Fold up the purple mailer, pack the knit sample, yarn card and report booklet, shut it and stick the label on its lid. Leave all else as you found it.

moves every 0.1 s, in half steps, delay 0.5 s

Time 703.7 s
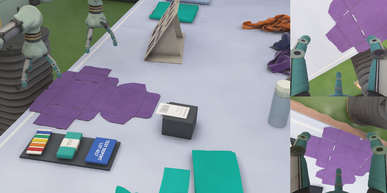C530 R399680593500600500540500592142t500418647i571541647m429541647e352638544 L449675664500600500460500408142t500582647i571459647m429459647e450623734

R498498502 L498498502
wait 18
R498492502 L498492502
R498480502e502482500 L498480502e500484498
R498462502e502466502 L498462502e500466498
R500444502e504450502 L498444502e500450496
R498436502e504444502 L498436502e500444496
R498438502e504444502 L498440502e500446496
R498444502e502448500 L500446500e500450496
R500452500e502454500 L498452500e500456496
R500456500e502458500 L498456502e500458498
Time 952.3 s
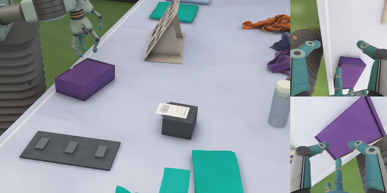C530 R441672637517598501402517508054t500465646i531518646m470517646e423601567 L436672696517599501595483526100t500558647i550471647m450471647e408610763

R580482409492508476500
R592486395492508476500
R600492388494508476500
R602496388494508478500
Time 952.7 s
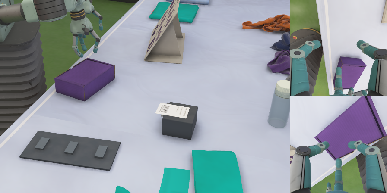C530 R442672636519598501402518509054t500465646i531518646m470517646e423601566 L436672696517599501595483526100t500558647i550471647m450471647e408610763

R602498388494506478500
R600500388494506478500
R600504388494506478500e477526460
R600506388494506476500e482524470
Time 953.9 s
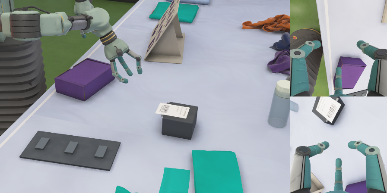C530 R496672578555582487419557517054t500465646i531518646m470517646e409610542 L436672695517599501595483526100t500558647i550471647m450471647e408610763

R502498500
hold
L498498502
hold
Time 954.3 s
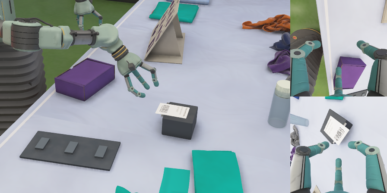C530 R509676563565574483428567518054t500465646i531518646m470517646e409618540 L436672695517599501595483526100t500558647i550471647m450471647e408610763

hold
R498496504
R498494506
hold
hold
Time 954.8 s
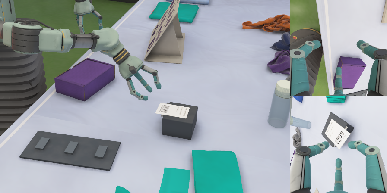C530 R510677563566573483429568518054t500465646i531518646m470517646e409619540 L436672695517599501595483526100t500558647i550471647m450471647e408610763

hold
R506516496t500504500i497498500m503498500
R514536490t500504499i495497499m505497499
R522554484t500514496i482490494m518490494
R524554484t500503499i496498499m504498499
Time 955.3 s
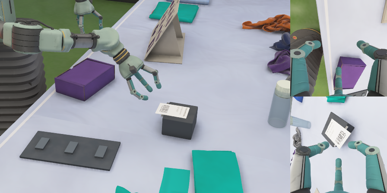C530 R510676563566573483429568518054t500465646i531518646m470517646e410619541 L436672695517599501595483526100t500558647i550471647m450471647e408610763

R528550486t500513496i484491494m515491494
R530542490t500494502i507504503m492505503e526530530
R528530494t500495502i507504503e527522532
R520518496
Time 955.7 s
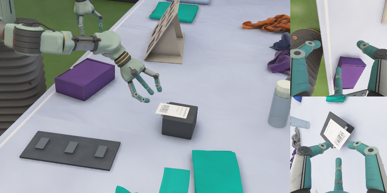C530 R512682562566573483429568518042t500470645i525514645m475514645e411622542 L436672695517599501595483526100t500558647i550471647m450471647e408610763

R518518494i511505504m490505504
R518522494t500499501i513505505m488505505
Ri514505506m486505506
Ri516504506m483505506
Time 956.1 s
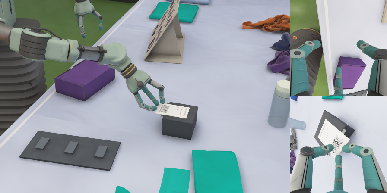C530 R517689560566573483429568518031t500472645i518511643m482511643e415626545 L436672695517599501595483526100t500558647i550471647m450471647e408610762

Ri517504507m481505507
Ri519505507m479505507
Ri521505508m477506507
Rt500505500i515503506m488501506
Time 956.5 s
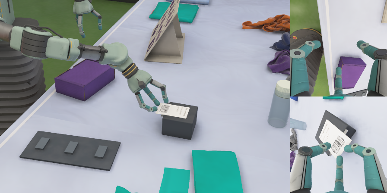C530 R518689560566573483429568519035t500469647i519514642m483514643e416627547 L435671696517598501595483526100t500558647i550471647m450471647e408610762

Ri509501504m495499504
Rt500506500i507501503m497498503
Rt500506500m498498503
Rt500505500
Rt500506500
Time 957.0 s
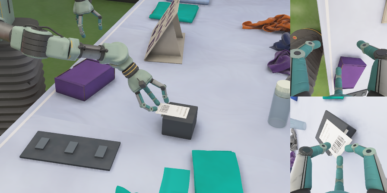C530 R518688560566573483429568519037t500469647i520515643m481514643e416627548 L435672696517598501595483526100t500558647i550471647m450471647e408610762

Rt500506500i506502504
Rt500505500m497498504
Rt500505500
Rt500505500m493500504
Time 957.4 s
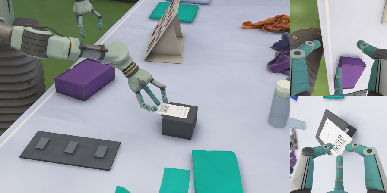C530 R518689561566574483429568518031t500477647i522514643m483513643e416627548 L435672696517598501595483526100t500558647i550471647m450471647e408610762

Rt500505500m493501503
Rt500506500
Rt500506500
Rt500506500
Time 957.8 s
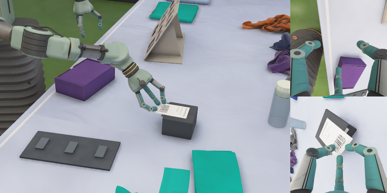C530 R518689561566574483429568518027t500483647i522514643m483513643e416627548 L435671696517598501595483526100t500558647i550471647m450471647e408610762

Rm493500503
Rt500505497i499498502m500497501
hold
hold
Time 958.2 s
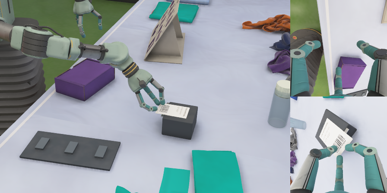C530 R518689560566574483429568519023t500490647i522514643m483513643e416627548 L435671696517598501595483526100t500558647i550471647m450471647e408610762

Rt500500499
hold
hold
hold
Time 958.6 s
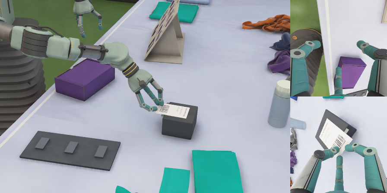C530 R518689560565574483429568519018t500496646i521514643m482513643e416627548 L435671696517598501595483526100t500558647i550471647m450471647e408610762

hold
hold
hold
Ri500499502
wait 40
R516520488
R516510488
R516496488
R514472490
R512446492
R508414498
R496392500t500502500i499496500m502498500
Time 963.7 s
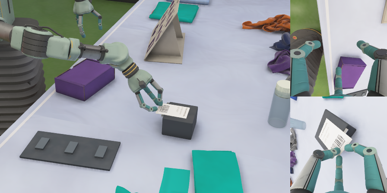C530 R518689560565574483429568519017t500497644i521513642m482512643e416627548 L435671696517598501595483526100t500558647i550471647m450471647e408610762

R484368504t500503499i497497499m503498499
R480364506t500499502i500500502m500500502
R484400506t500498503i500500503
Rm500500503
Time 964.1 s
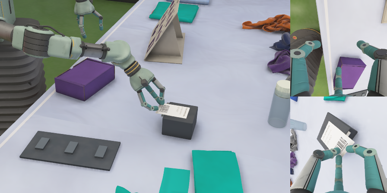C530 R521684559565574483429568518017t500497644i521514644m482511644e416623547 L437672695517599501595484526100t500558647i550471647m450471647e408610762

R498488502i497498501m502499501
Ri495497499m503498500
Ri495497500m504497500
Ri495497500m504498500
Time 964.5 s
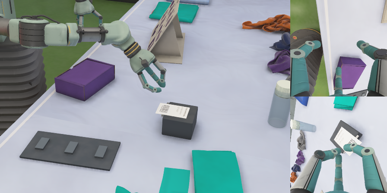C530 R519662559566573483429569518014t500498645i520512645m483510645e413613545 L436672695517598501595483526100t500558647i550471647m450471647e408610763

Ri496498500m504498500
R494496502i495497500m504498500
Ri495497500m504497500
Ri495497500m504497500
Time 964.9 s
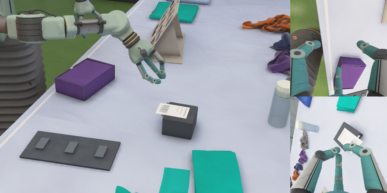C530 R519659559566573483429568518012t500496647i517510647m485509646e413612546 L436672695517599501595483526100t500558647i550471647m450471647e408610763

Ri495497500m505497500
Ri495497500m505497500
Ri494497499m506497499
Rt500505497i494496496m507496496
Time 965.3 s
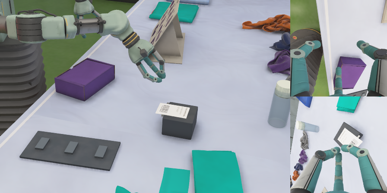C530 R518659559566573483429568518005t500496647i513507647m489507647e412612545 L436672695517599501595483526100t500558647i550471647m450471647e408610763

R490500502t500503498i496498497m504498497
R480508506500500496500t500493499i504503498m496503498e494500492
R472520508498500494500t500483499i513507499m487507499
R468536507498500492500t500480500i515509500m485509500
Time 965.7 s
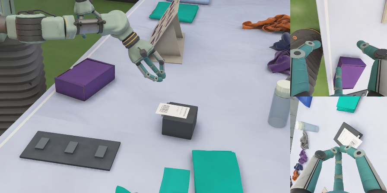C530 R518659559566573483429568518001t500495647i509505648m491505648e412612545 L436672695517599501595483526100t500558647i550471647m450471647e408610763

R472550508498500490500t500484500
R476562506498500488500m493504500
R484564508496500488500
R488566506496500488500i501500500
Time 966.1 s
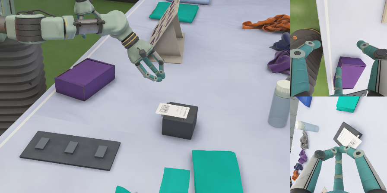C530 R517660559567572483430569518003t500492646i509505646m491505647e411612543 L436672695517599501595483526100t500558647i550471647m450471647e408610763

R492564506496500488500
R494562502498500490500
R498556500498500490500
R500550500498500492500e510532508
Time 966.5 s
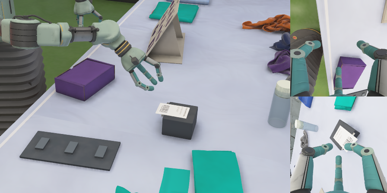C530 R513669560571568482435574517037t500473646i523513647m477513647e408617539 L436672695517599501595483526100t500558647i550471647m450471647e408610763

R502544500498500492500
R502536502498500494500
R504530502498500494500e512516512
R504522502e520496518
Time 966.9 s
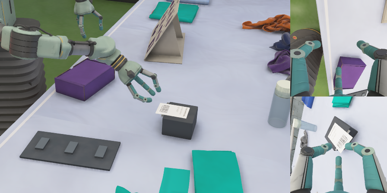C530 R512681561575563480439578516038t500473646i523513647m477513646e408625538 L436672695517599501595483526100t500558647i550471647m450471647e408610763

R510516498498500496500e524484524 Le502502496
R522504494
R528500492
R528494494
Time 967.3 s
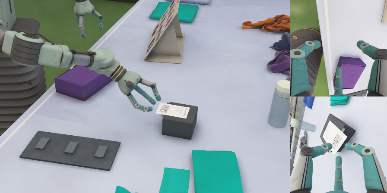C530 R513689560578559480443581515038t500473646i523513647m477513646e409629539 L436672695517599501595483526100t500558647i550471647m450471647e408610763

R520494496
hold
hold
hold
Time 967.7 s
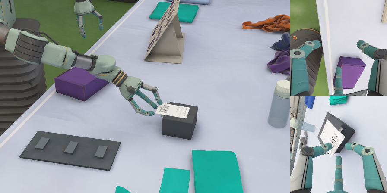C530 R516693560579557479445582515038t500473646i523513647m477513646e413627543 L436672695517599501595483526100t500558647i550471647m450471647e408610763

hold
hold
R498498500
hold
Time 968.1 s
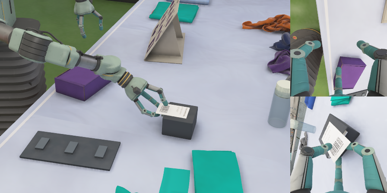C530 R519692559579557479445582515038t500473646i523513647m477513646e414628545 L436672695517599501595483526100t500558647i550471647m450471647e408610763

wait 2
Rt500504500i496498500m503498500
Rt500505500i495497500m504498500
Rm504498500
Rt500505500i495497500m504498500
Rt500505500i495497500m504498500
Ri495497500m504498500
Rt500505500i495497499m504498500
Rt500505500i495497499m504497500
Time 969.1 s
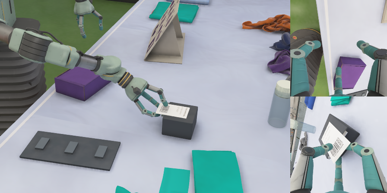C530 R519693559579557479445582515031t500477646i520511647m479512646e414628545 L436672695517599501595483526100t500558647i550471647m450471647e408610763

Ri495497500m504497500
Rt500505500i496498500m504497500
Rt500505500i496498500m504498500
Ri495497500m505498500
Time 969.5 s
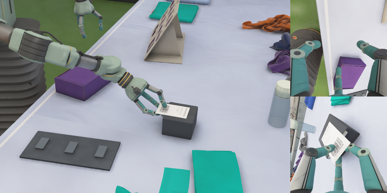C530 R519693559579557479445582515020t500482646i515508647m483510647e414628545 L436672695517599501595483526100t500558647i550471647m450471647e408610763

Rt500499500m505498500
Ri500499500m505497500
Ri501500499m505497500
Rt500502499i497498498m501499499
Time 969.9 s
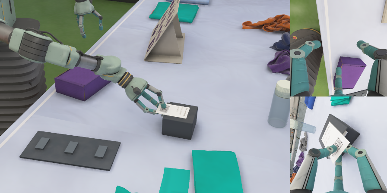C530 R519692559579557479445582515009t500487647i510506647m488507647e414628545 L436672695517599501595483526100t500558647i550471647m450471647e408610763

Rt500514493i482490489m515491489
Rt500525485i469482475m527484475
Rt500531478i463479463m534480464
Rt500529480i466482467m532482468
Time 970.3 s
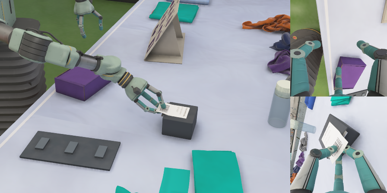C530 R519692559579557479445582515004t500487647i508504647m492505647e414628545 L436672695517599501595483526100t500558647i550471647m450471647e408610763

Rm532483469
Rt500527481i467482468
hold
hold
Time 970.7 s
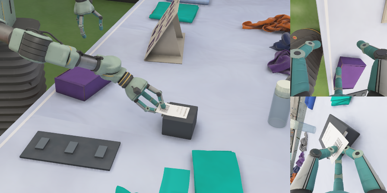C530 R520692559580557479445582515000t500490646i505502645m494502645e414628545 L436672695517599501595483526100t500558647i550471647m450471647e408610763

hold
hold
R494498502
hold
hold
